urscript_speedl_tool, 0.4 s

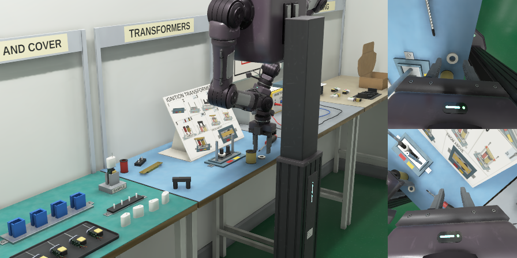R 261 611 2298, -41 91 -10, -22 0 97, 40. L 284 732 2093, 0 100 0, 79 0 -61, 53. Base. Camera 774, 0 29 96, 100 1 0

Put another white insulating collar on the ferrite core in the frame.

speedl(in_tool([0.000, -0.001, 0.000, 0.00, 0.00, 0.00]), a=5) # right
rq_move(163) # right
speedl(in_tool([-0.001, 0.000, 0.008, 0.00, 0.00, 0.00]), a=5) # left
rq_move(133) # left
set_base([0.000, 0.000, 0.000])
